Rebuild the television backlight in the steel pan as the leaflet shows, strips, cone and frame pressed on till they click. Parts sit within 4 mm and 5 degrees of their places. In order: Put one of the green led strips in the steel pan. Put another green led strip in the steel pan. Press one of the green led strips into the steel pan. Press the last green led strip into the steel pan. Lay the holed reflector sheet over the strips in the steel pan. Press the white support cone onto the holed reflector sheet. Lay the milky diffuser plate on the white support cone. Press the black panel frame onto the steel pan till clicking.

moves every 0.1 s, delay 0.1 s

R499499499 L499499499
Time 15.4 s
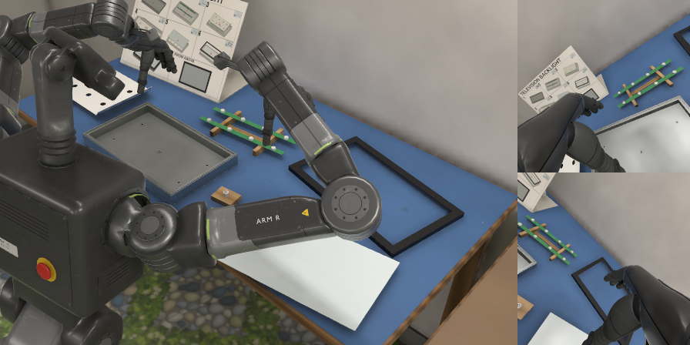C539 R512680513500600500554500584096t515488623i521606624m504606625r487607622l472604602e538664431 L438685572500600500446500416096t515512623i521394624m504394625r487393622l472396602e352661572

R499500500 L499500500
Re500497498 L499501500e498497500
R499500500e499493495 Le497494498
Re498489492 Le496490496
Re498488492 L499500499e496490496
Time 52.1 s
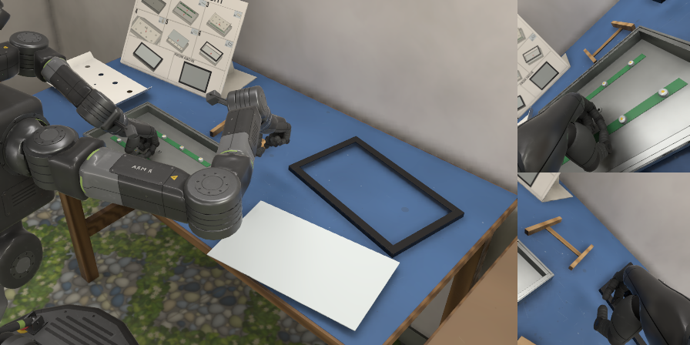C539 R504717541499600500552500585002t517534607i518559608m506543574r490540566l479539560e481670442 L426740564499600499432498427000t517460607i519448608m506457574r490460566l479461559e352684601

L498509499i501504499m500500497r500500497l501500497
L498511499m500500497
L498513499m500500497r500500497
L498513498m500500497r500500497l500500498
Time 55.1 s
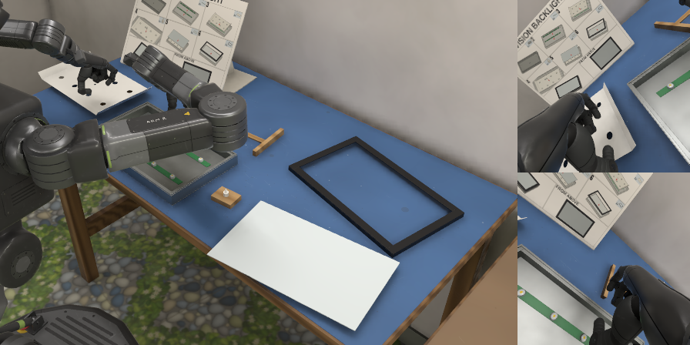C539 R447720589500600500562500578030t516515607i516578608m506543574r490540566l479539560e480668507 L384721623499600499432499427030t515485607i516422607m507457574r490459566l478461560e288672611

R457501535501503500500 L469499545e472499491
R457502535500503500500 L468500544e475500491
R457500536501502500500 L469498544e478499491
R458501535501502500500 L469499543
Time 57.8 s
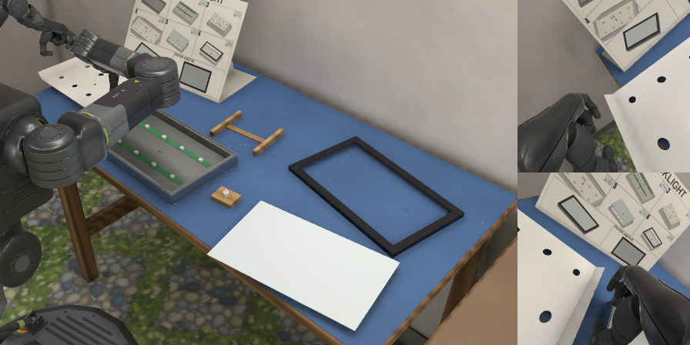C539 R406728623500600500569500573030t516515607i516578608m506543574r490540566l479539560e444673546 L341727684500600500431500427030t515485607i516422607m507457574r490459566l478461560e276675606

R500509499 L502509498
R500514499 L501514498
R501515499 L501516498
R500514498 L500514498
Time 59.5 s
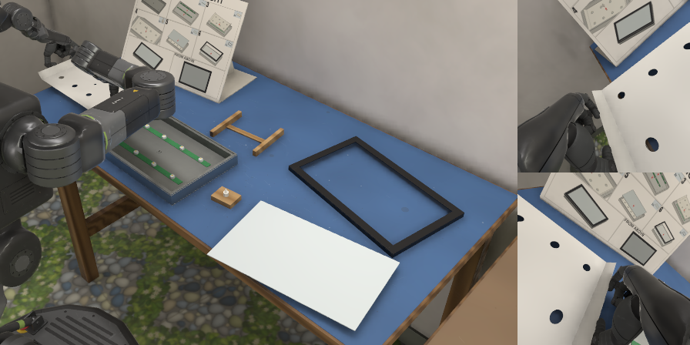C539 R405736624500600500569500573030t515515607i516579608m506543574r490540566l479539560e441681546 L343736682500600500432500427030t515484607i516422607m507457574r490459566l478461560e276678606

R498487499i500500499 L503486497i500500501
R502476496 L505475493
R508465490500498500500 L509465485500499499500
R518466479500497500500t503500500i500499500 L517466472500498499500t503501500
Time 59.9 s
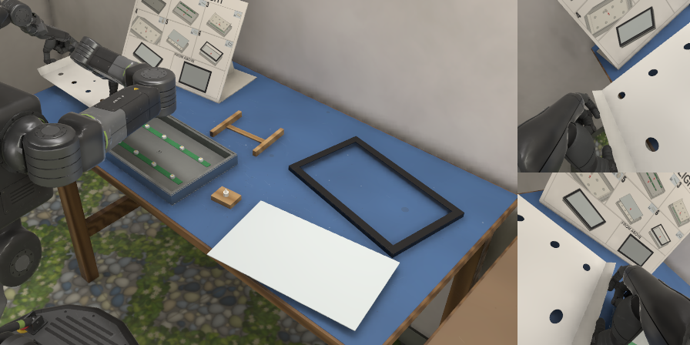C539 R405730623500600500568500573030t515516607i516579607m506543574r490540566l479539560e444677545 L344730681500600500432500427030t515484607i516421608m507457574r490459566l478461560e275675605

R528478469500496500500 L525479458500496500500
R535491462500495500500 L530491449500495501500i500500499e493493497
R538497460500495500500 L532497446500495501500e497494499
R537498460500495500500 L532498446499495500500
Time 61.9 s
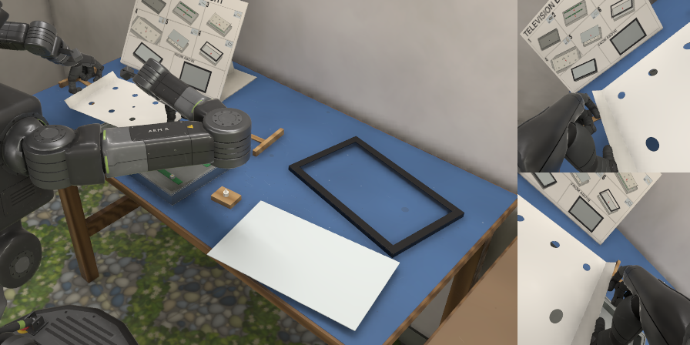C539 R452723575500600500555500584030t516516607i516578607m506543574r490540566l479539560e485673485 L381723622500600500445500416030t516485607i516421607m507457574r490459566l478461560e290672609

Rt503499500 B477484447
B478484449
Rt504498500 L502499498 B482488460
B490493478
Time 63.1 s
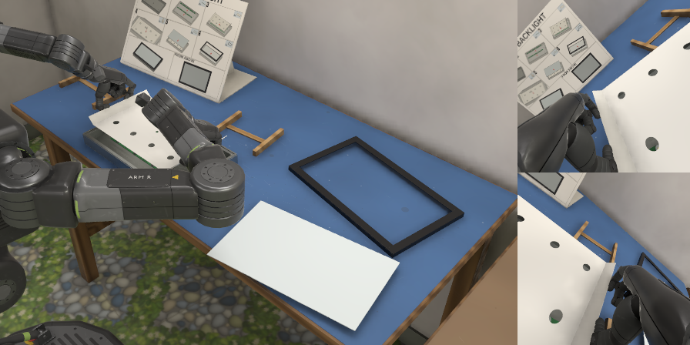C539 R465723542500600500568500573030t516516607i516578607m506543574r490540566l479539560e482673452 L403722600500600500431500427030t516484607i516421608m507457574r490459566l478461560e310672605

R497507501 L501507498i500500499
R498514500 L500514498t504502500
R497519500 L500518498
R497517501 L500516499
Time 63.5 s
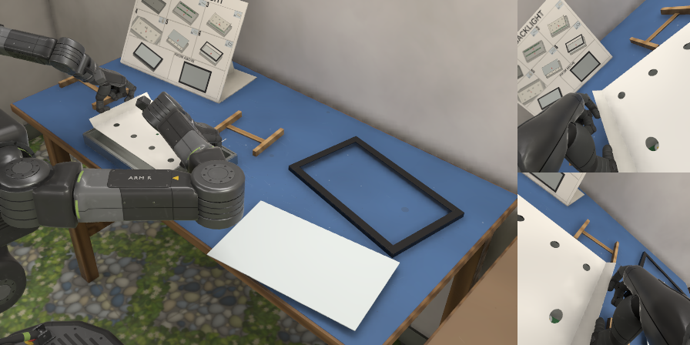C539 R465726542500600500568500573030t516516607i516578607m506543574r490540566l479539560e482674452 L403726600500600500431500427030t516484607i516421608m507457574r490459566l478461560e310674605

R497511501 L500511498
Lt503501499
hold
hold
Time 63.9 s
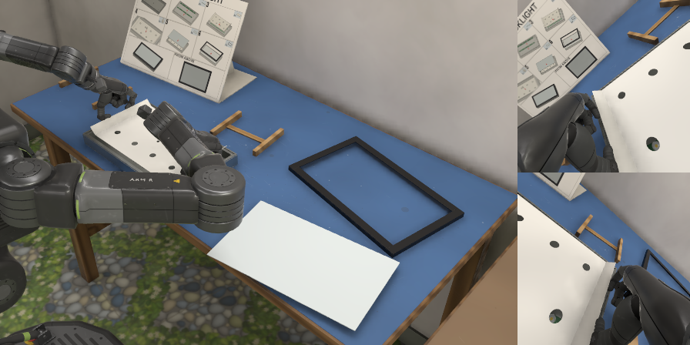C539 R465731542500600500568500573030t516516607i516578607m506543574r490540566l479539560e482677452 L403731600500600500431500427030t517485607i516422608m507457574r490459566l478461560e310676605

R497500499 L501500498
R497502499501500500500t503498499 L502501498501500499500t502501499
R497504499 L501503498
R498505500i500500501 L501505497
R498506500 L501506498
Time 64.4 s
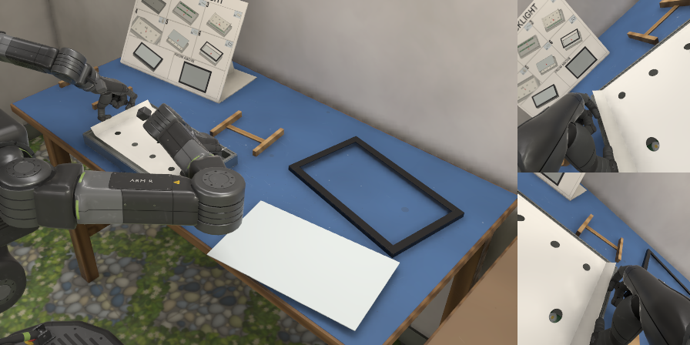C539 R465733542500600501568499573030t517515607i516578607m506543574r490540566l479539560e482678452 L403732600501600501431501427030t516484607i516421608m507457574r490459566l478461560e310677605

R498506500 L501506498
R498504500t502499499 L501504498
Ri501500499
R498500500
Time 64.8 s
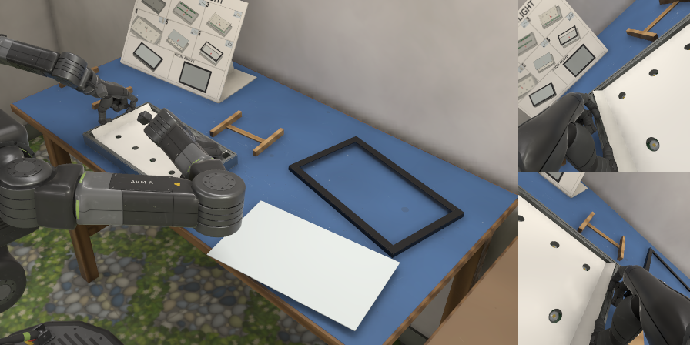C539 R465735542500600501568499573030t517515607i516578608m506543574r490540566l479539560e482679452 L403734600501600501431501427030t516484607i516421608m507457574r490459566l478461560e310678605

Ri500500499
Rt501498499 L500499498i500501500
R499499499 L499499499
R500498498 L498499500
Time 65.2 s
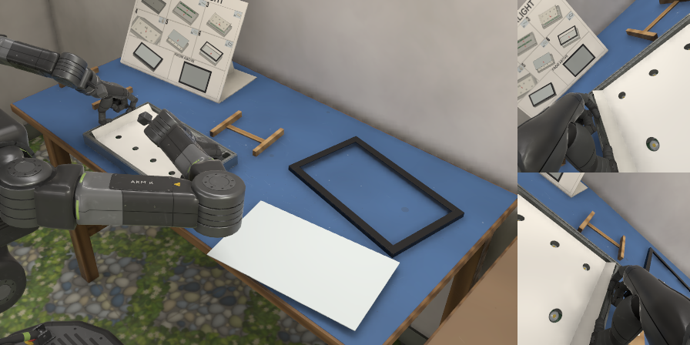C539 R465735542500600501568499573030t517515607i516578607m506543574r490540566l479539560e482679451 L403734600501600501431501427030t516484607i516422608m507457574r490459566l478461560e309678605

R501498497 Lt501502500
L498498500i500499500
R501498497t499499499 L498498501
R502497497 L498497502t500501499
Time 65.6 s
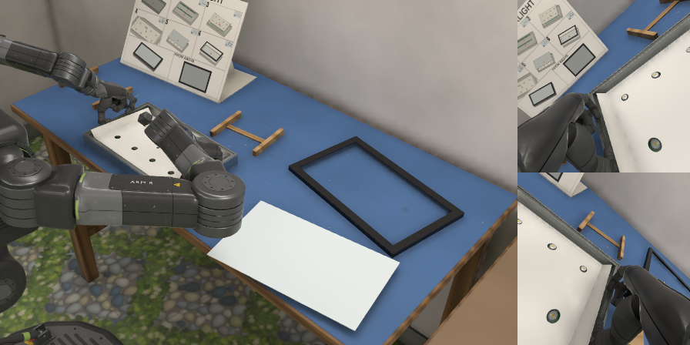C539 R465735542500600501568499573030t518515607i516578607m506543574r490540566l479539560e482679451 L402734601501600501431501427031t517485607i516422608m507457574r490459566l478461560e309678605

R503496496t498499499 L497496502t499500500
Rt498500499 L498496500t499499500
Rt499500500
Rt499500500 Lt499499500
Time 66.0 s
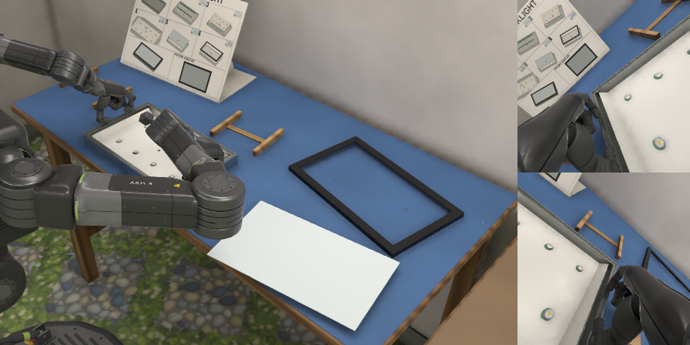C539 R466734541500600501568499573030t517515607i516578607m506543574r490540566l479539560e482678450 L402733602501600501431501427031t517485607i516421608m507457574r490459566l478461560e308678605

hold
Rt499500500
Rt498500500
R500498499
R500496499 L499496500
R500493499t499503499i500497500 L499493500
R499489499t501508499i501492500 L500487499
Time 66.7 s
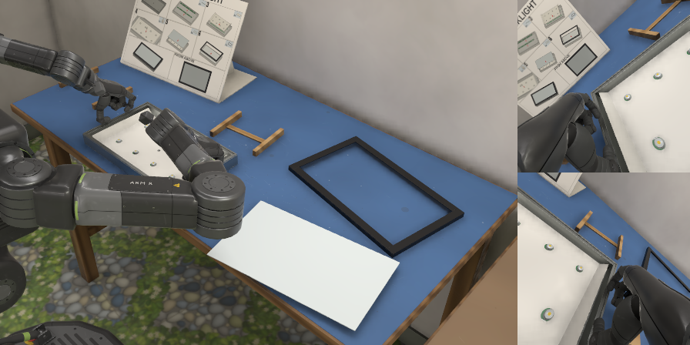C539 R466734541500600501568499573030t515515607i516578607m506543574r490540566l479539560e482678450 L402733602501600501431501427030t516485607i516421608m507457574r490459566l478461560e308678605

R500484498t502509500i501493501 L500481498e501489501
R506475493t501506499i501494499m501500499r500500499l500500499 L499471496
R513470487t500498500i500499500m501500500r499500500l501500500 L497464493500500501500
R523477476t500499500i500496500l501500500 L496468490500499501500
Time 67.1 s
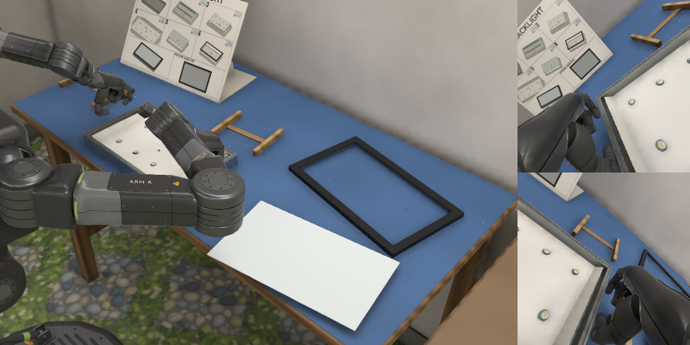C539 R468726539500600501568499573018t516524606i517570607m506543574r490540566l479539559e482674446 L402724601501600501431501427030t516485607i516421608m507457574r490459566l478461560e308672605

R531491468499500500500t501500500l500500501 L497478490
R531507469t501503500 L498489493
R524517477t501505500i500498500 L499496497499500500500
R513520487500499500500t500506499i501494498m500500499r501500499l500500499
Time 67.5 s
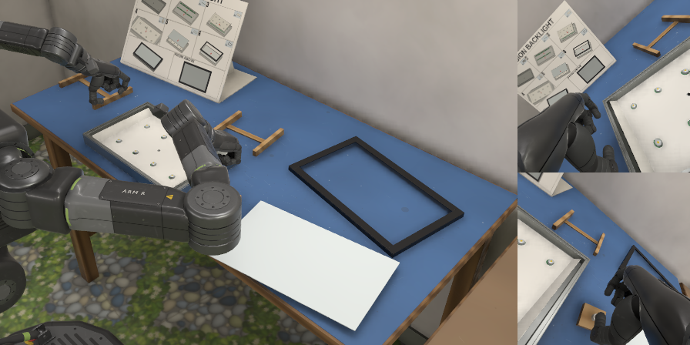C539 R480724528500600500568500573016t517524606i517567608m507543574r489540566l478539560e481674431 L400716597500600501432501427030t516485607i516421608m507457574r490459566l478461560e308670605

R504516496t501512496i503487494m500500497r501500497l501500497
R499509500t500501500i500501500m499500500r501500500l501500500
Rr500500501
R499499499
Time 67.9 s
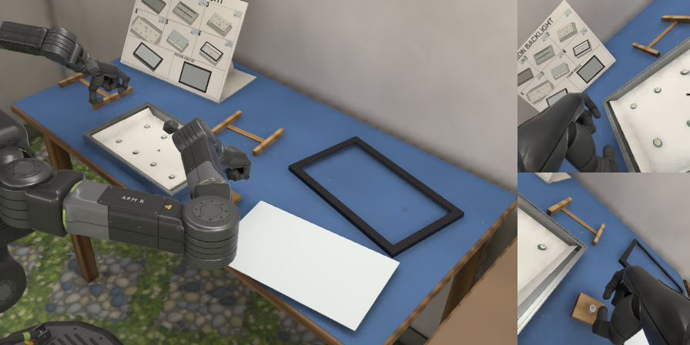C539 R482730526500600500568500574006t518531605i519561605m506543573r491540565l479539559e480675429 L401716598500600500432500427030t516485607i516421608m507457574r490459566l478461560e308670605

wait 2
R499499500
hold
R499499501 L499500501
hold
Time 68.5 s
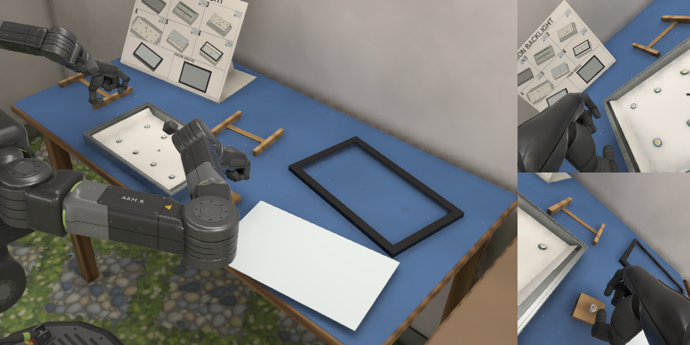C539 R482730526500600500568500574012t517527606i518567607m506543574r490540566l479539560e480675429 L400716598500600500432500427030t516485607i516421608m507457574r490459566l478461560e308670605

hold
hold
R498503499
R498508499
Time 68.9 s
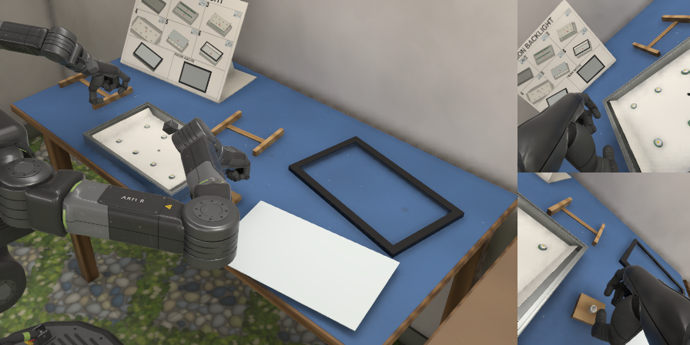C539 R482731526500600500568500574012t517527606i518567607m506543574r490540566l479539560e480675430 L400716598500600500432500427030t516485607i516421608m507457574r490459566l478461560e308670605

R498513499
R499516499
R499515499
R499510499
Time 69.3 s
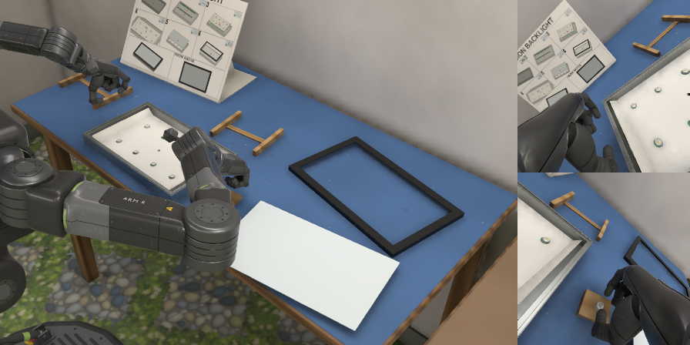C539 R481737526500600500568500574012t517527606i518567607m506543574r490540566l479539560e480678430 L400716598500600500432500427030t516485607i516421608m507457574r490459566l478461560e308670605

R499505499
hold
hold
Rt500503500i500498500
Rt500505500i500495500
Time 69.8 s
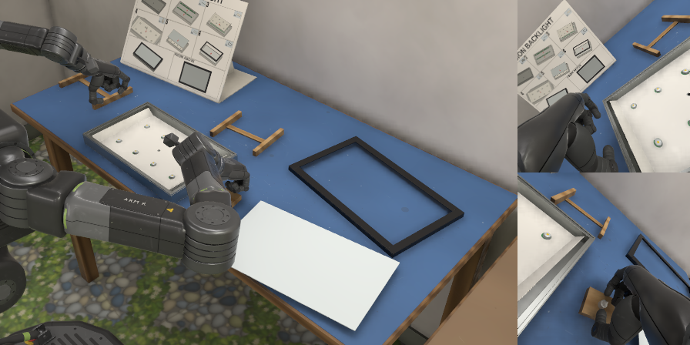C539 R481739526500600500568500574012t517528606i518567607m506543574r490540566l479539560e480679430 L400716598500600500432500427030t516485607i516421608m507457574r490459566l478461560e308670605

hold
Ri500495500
Ri501495500
Rt500501500i501495500
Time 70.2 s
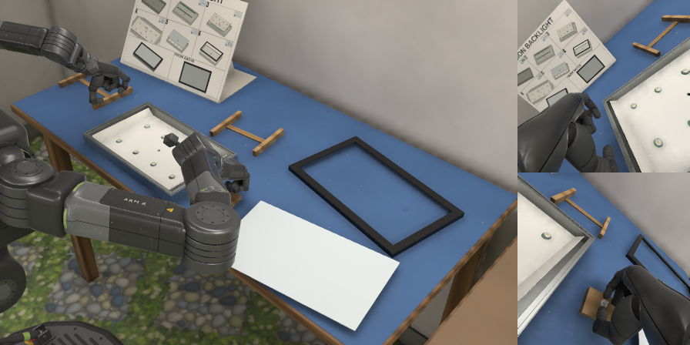C539 R481739526500600500568500574004t517532606i518561608m506543574r490540566l479539560e480679430 L400716598500600500432500427030t516485607i516421608m507457574r490459566l478461560e308670605

Rt500502500i501495500
Rt500503500i500495500
Rt500500499i500498499
Rt501504497i501495496m500501498r500500498l500500498
